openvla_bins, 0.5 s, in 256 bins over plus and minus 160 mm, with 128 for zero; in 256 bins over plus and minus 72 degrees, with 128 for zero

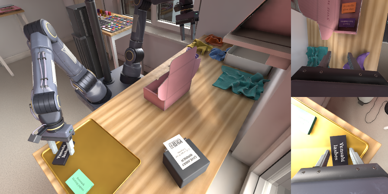R -333 218 641, 1 88 47, -100 -4 9, 61. L 229 -319 853, 15 92 37, -66 -18 73, 50. Base. Camera 606, -3 -73 -68

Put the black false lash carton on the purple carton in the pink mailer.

128 128 128 128 128 128 124 128 128 128 128 128 128 117 128 128 128
